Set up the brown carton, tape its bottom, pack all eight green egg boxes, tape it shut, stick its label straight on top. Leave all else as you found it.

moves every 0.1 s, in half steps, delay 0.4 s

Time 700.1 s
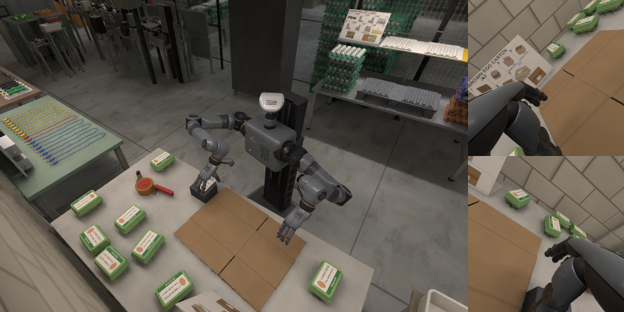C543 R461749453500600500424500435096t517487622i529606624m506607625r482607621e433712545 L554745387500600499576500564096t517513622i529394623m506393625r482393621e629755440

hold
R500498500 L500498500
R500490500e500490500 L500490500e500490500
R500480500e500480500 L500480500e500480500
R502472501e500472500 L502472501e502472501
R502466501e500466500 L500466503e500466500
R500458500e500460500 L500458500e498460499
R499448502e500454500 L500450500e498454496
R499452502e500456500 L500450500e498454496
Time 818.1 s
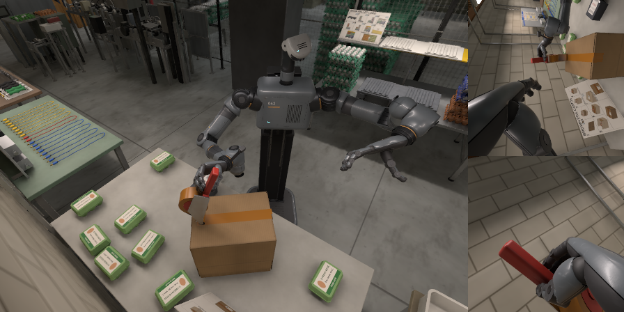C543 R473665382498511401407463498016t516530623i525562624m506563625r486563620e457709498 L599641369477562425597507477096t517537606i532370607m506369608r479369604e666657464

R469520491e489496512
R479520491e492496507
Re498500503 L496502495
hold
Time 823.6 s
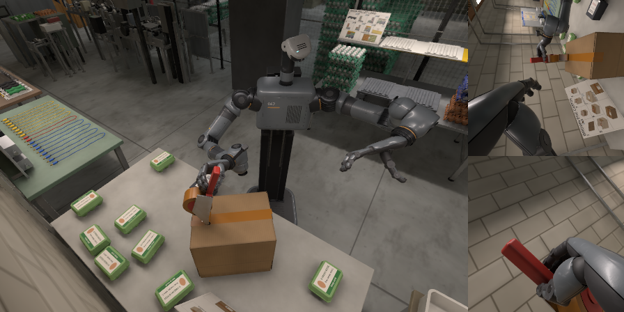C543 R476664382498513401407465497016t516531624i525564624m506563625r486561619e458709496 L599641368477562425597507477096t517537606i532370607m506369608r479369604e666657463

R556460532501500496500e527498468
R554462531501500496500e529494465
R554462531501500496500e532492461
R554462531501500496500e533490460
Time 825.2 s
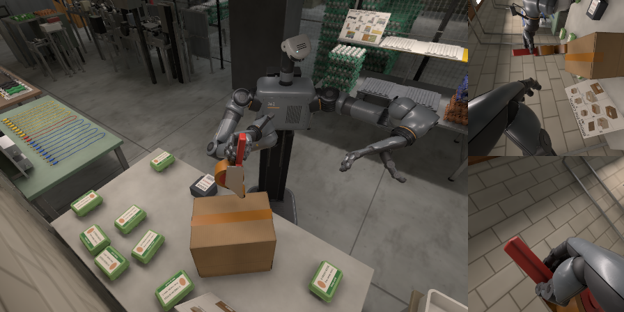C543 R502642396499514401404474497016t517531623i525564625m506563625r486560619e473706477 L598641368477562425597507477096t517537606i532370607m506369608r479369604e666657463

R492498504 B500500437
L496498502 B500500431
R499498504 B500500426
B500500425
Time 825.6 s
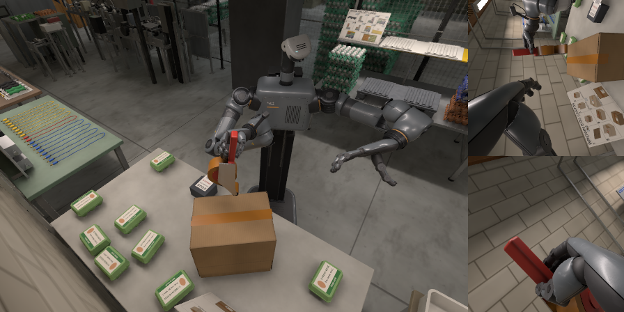C543 R492642401492514401404474504016t517531623i525564625m506563625r486560619e468706483 L587641366472562427595507470096t517537606i532370607m506369608r479369604e660657456

L500500503 B500500426
B500500430
B500500437
B500500447
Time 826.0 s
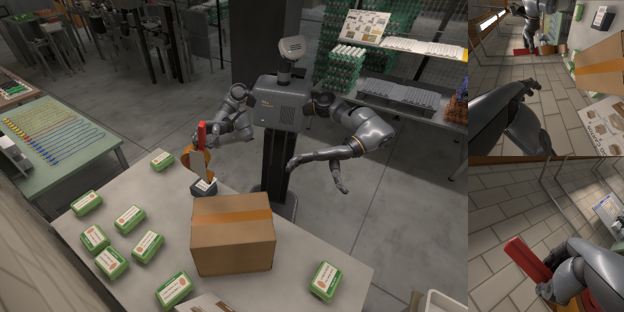C543 R464642418472514405406474523016t517531623i525564624m506563625r486561619e459706504 L550641365458562434587507451096t517537606i532370607m506369608r479369604e641657438

R506496499 L506498502 B500500458
L508498499 B500500470
B501500484
R505498496 L507500498
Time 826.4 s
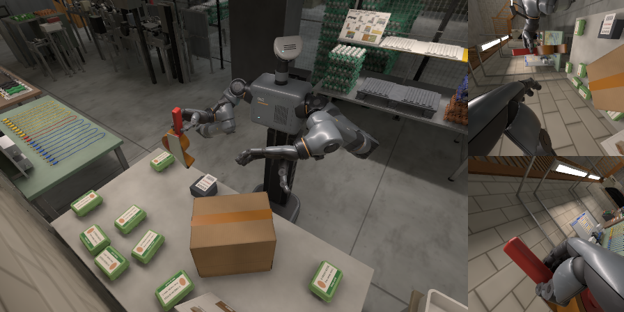C543 R438642444451514414414474544016t517531623i525564624m506563625r486561619e452706531 L509641372444562445573507432096t517537606i532370607m506369608r479369604e613657422

R505498496
hold
hold
hold
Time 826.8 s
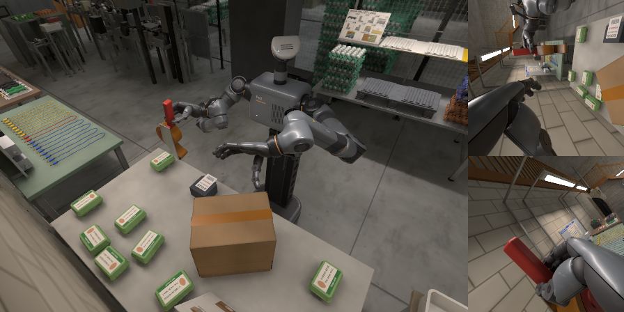C543 R431642454445514418418474551016t517531623i525564624m506563625r486561619e452706537 L497641377440562450568507427096t517537606i532370607m506369608r479369604e605657419

L500498503
hold
hold
hold
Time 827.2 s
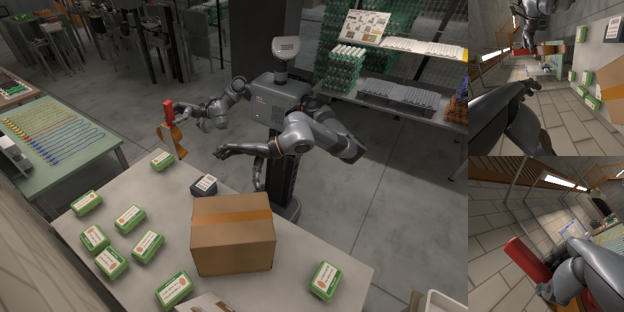C543 R432642453445514418418474551016t517531623i525564624m506563625r486561619e452706536 L497641376440562450568507427096t517537606i532370607m506369608r479369604e606657419

hold
R492506507498492499500
R483510510498482496500
R480490510499474494500
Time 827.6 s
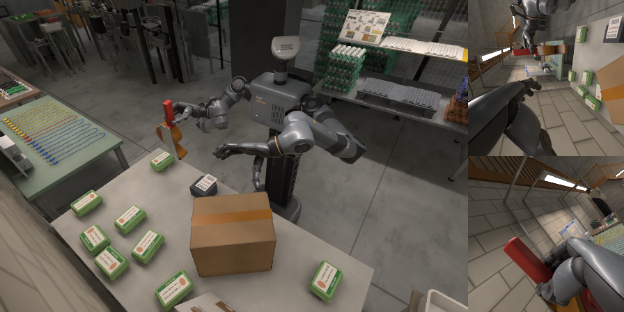C543 R432642453445514418418474551016t517531623i525564624m506563625r486561619e452706536 L497641376440562450568507427096t517537606i532370607m506369608r479369604e606657419

R485460506498468493500
R490438500495466494500e485482504
R492430497495464494500e482474494
R488440499498464493500e484480498
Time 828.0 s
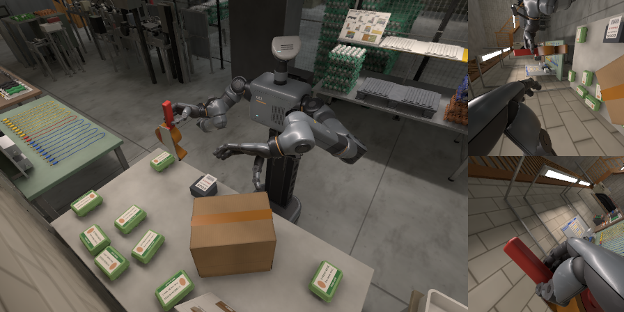C543 R430644453451514414414476545016t517530623i525564624m506563625r486561619e452708540 L497641376440562450568507427096t517537606i532370607m506369608r479369604e606657419

R480462507496464492500e492494511
R464498518496466492500e503516540
R452534527496466492500e516536562
R447562533496470495500e528546576
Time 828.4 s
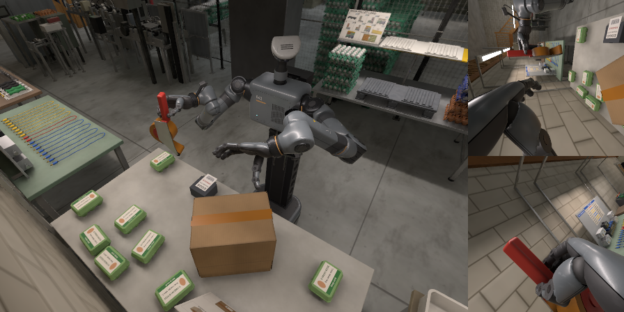C543 R427633453474514404404482523016t516530623i525564624m506563625r486561619e450705542 L497641376440562450568507427096t517537606i532370607m506369608r479369604e606657419

R448580536496476495500e534546581
R452588534498480496500e537540581
R453590532498482496500e536530575
R456590532498484496500e531518571
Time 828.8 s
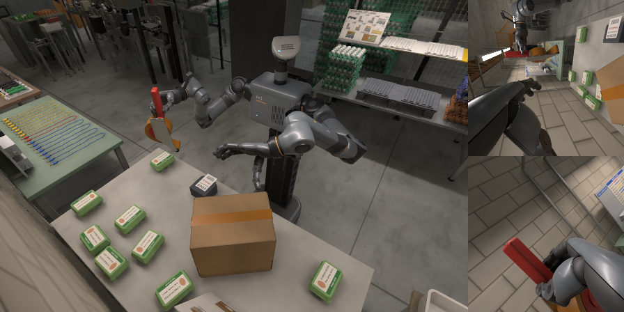C543 R421632455502512401401489497016t516530623i525564624m506563625r486561619e450708549 L497641376440562450568507427096t517537606i532370607m506369608r479369604e606657419

R457588530497484498500
R458588529498486499500
R460586530500486497500
R465582526500488497500
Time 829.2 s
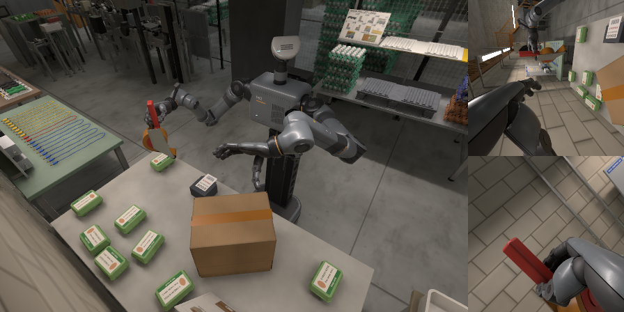C543 R411651462519509402402492481016t516530623i525564624m506563625r486561619e457716566 L497641376440562450568507427096t517537606i532370607m506369608r479369604e606657419

R469574524500490497500
R471568521500490497500
R473566519500490497500
R473566519500490497500
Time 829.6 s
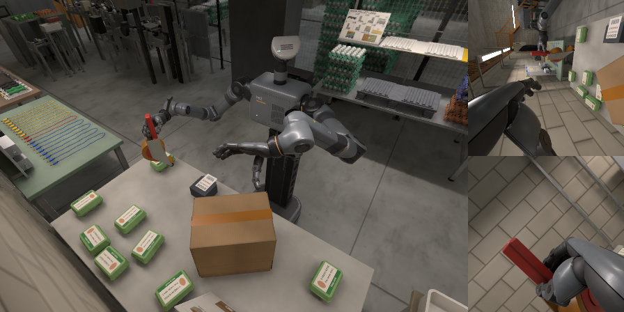C543 R401673469531507405405495468016t516530623i525564624m506563625r486561619e462716583 L497641376440562450568507427096t517537606i532370607m506369608r479369604e606657419

R471570521500490497500
R469578521498488499500
R466586525498486499500
R466590525500484497500
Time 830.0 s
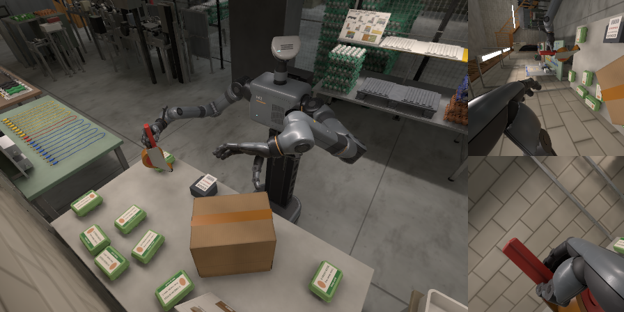C543 R395687473537506407407496462016t516530623i525564624m506563625r486561619e462714587 L497641376440562450568507427096t517537606i532370607m506369608r479369604e606657419

R467588523500482497500
R474576518498480496500
R482564511500478497500
R492548504509482504500
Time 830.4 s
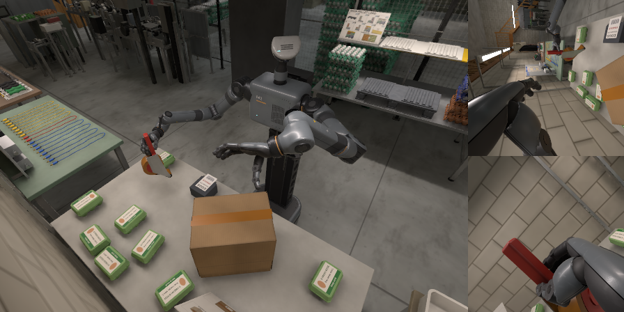C543 R388704478546504411411498454016t516530623i525564624m506563625r486561619e463717581 L497641376440562450568507427096t517537606i532370607m506369608r479369604e606657419

R499538502519488514500
R502534501524490518500
R500534500524490518500
R498528499524490521500
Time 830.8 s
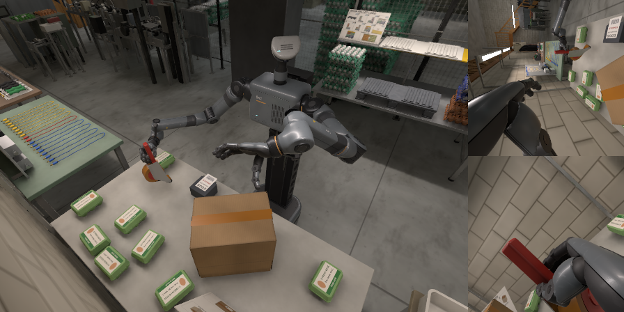C543 R383721482558501419419499442016t516530623i525564624m506563625r486561619e457715570 L497641376440562450568507427096t517537606i532370607m506369608r479369604e606657419

R500524497525488524500
R500520497525486524500
R501520498523486523500
R501518498522486524500t504524491i499484494m500492496r500497500
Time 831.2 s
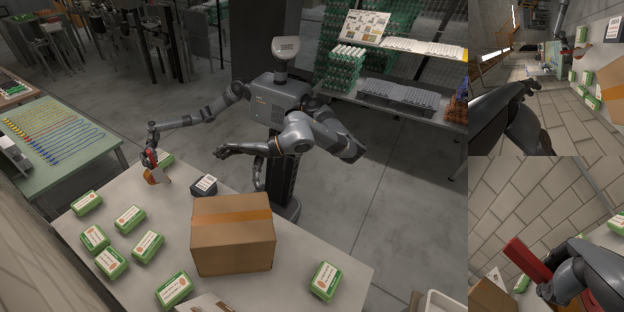C543 R383730482564520426424500434016t516530623i525564624m506563625r486562619e452711567 L497641376440562450568507427096t517537606i532370607m506369608r479369604e606657419

R501520498522486527500
R501520498522486527500
R501522498522484527500m500493497r500495498
R502526497521484526500
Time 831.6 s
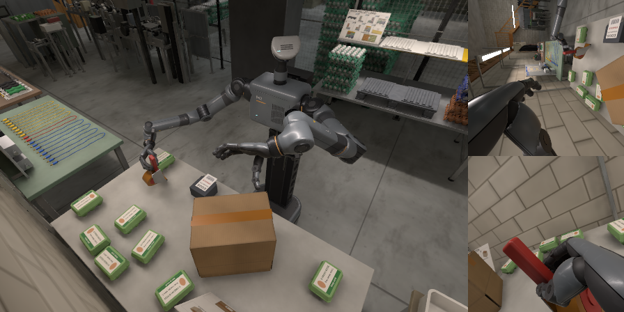C543 R382737482566543438431500427016t516530623i525564624m506563625r486562619e448707565 L497641376440562450568507427096t517537606i532370607m506369608r479369604e606657419

R502536497519484527500
R502540497518484529500
R501540498518486529500
R502538497515488526500t500523492i499482494r500498500
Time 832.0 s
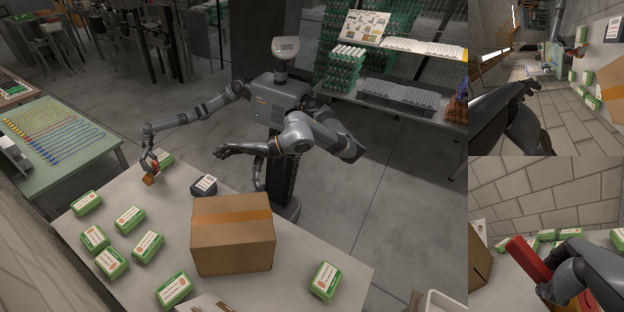C543 R382742482561564454440500420016t517530623i525564624m506563625r486561620e446704563 L497641376440562450568507427096t517537606i532370607m506369608r479369604e606657419

R504538498511488526500
R504538498511488526500
R504538498511488526500
R502538497509490524500
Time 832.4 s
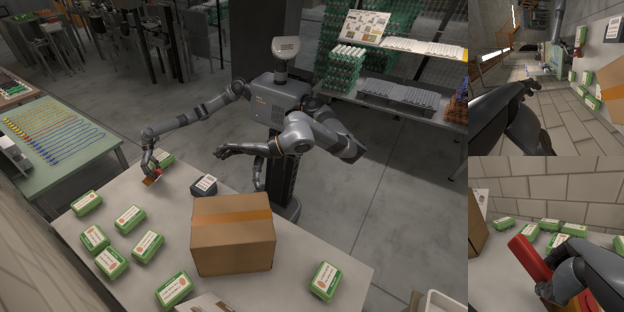C543 R383752482551581471450501414016t519531623i525565625m506562625r486559619e445703561 L497641376440562450568507427096t517537606i532370607m506369608r479369604e606657419

R502538497509490524500
R504542498509490524500t498522492i499480493r500497499
R504544498506492525500
R504546498506494525500
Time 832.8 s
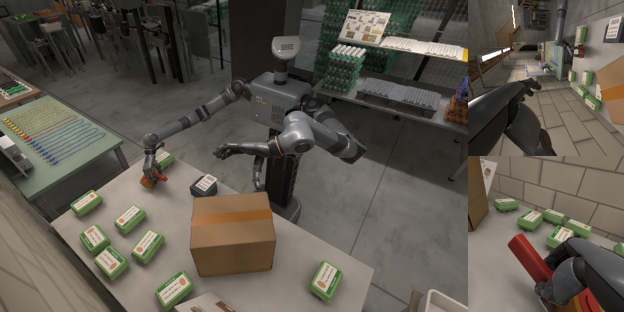C543 R383761482536592483458500409016t519531623i525566625m506562625r486559620e447705561 L497641376440562450568507427096t517537606i532370607m506369608r479369604e606657419

R503546500508496526500
R503546500508494526500
R504542498506494522500
R504526498503496512500
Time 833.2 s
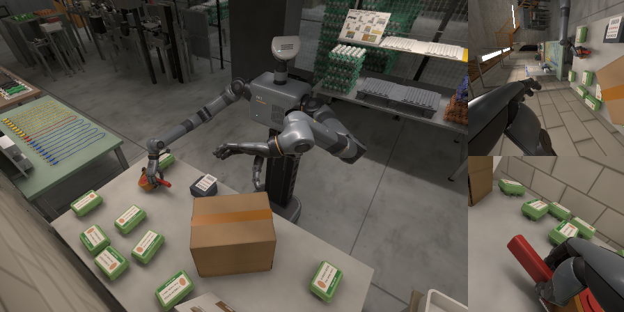C543 R383770482520598492464500407016t519531623i525566625m506562625r486559619e449708562 L497641376440562450568507427096t517537606i532370607m506369608r479369604e606657419

R503510500502500504500t499518494i499486495m500495498r500498500
Rt500507498i500496499m500499500r500499500
Rt500500499i500501500m500501500r500501500
Rt501500499i500503500m500502500r500502500
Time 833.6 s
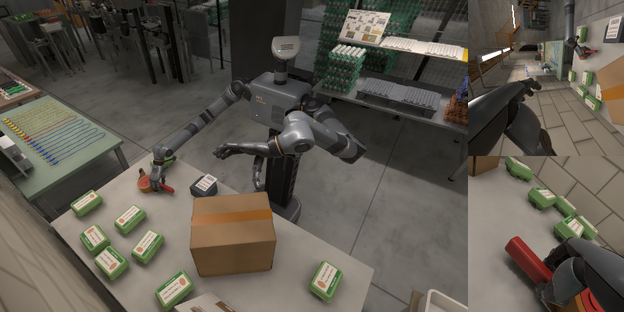C543 R383780481502600499467499406016t518530623i525564625m506562624r486559619e453712563 L497641376440562450568507427096t517537606i532370607m506369608r479369604e606657419

Rt501500500i500503500m500503500r500503500
Rt500499500i500503500m500503500r500503500
Rt500495500i500505500m500506500r499507500
Rt499489500i501510500m500511500r499513501
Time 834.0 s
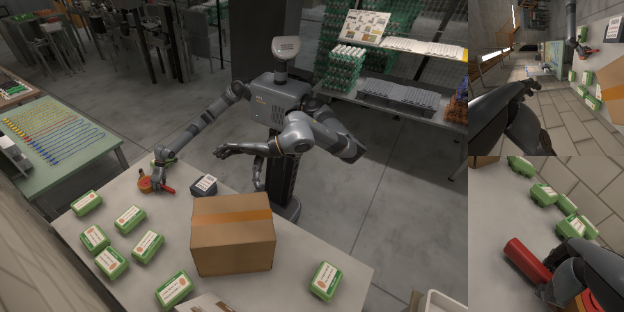C543 R383782481500600500467500406018t517528623i525565625m506562624r486559620e453713563 L497641376440562450568507427096t517537606i532370607m506369608r479369604e606657419

Rt499489500i501510500m500512500r499514501
Rr499511501
hold
hold
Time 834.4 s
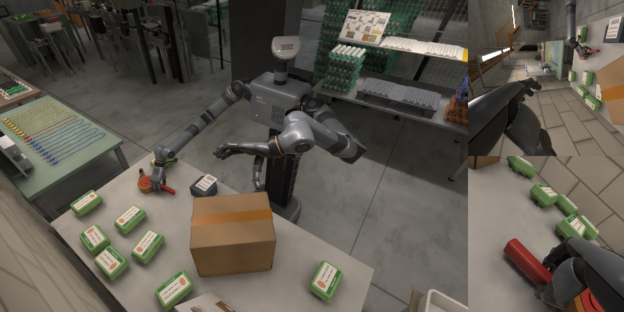C543 R383782481500600500467500406025t518526623i526569625m506566624r486563620e453713563 L497641376440562450568507427096t517537606i532370607m506369608r479369604e606657419

R500494500e494494505
R500468500
R499438502
R500426503
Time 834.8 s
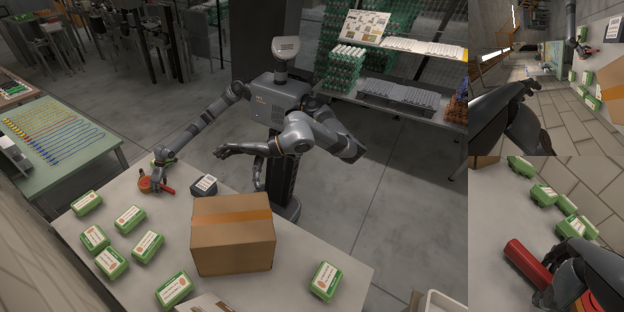C543 R383782481500600500467500406046t517516623i526579625m506578624r485578621e453713563 L497641376440562450568507427096t517537606i532370607m506369608r479369604e606657419

R500424503
R502422501
R501428498
R500456500
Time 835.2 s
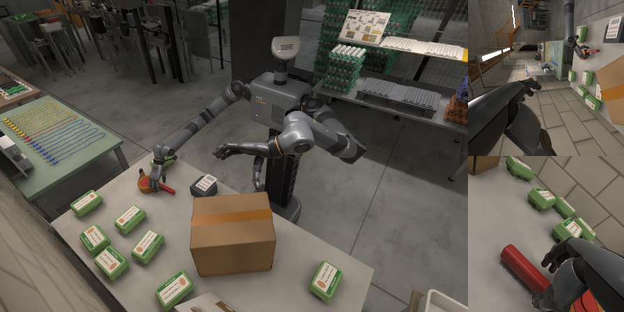C543 R383775481500600500467500406046t517515623i526579625m506578624r485578621e452711566 L497641376440562450568507427096t517537606i532370607m506369608r479369604e606657419

hold
hold
hold
hold
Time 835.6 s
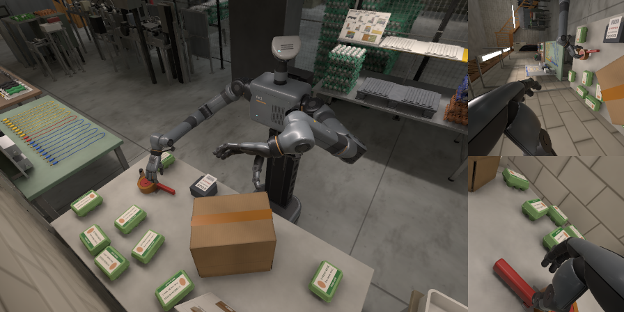C543 R383759482500600500467499406046t517515623i526579625m506578624r485578621e449707571 L497641376440562450568507427096t517537606i532370607m506369608r479369604e606657419

hold
R501500498
R500500497
hold
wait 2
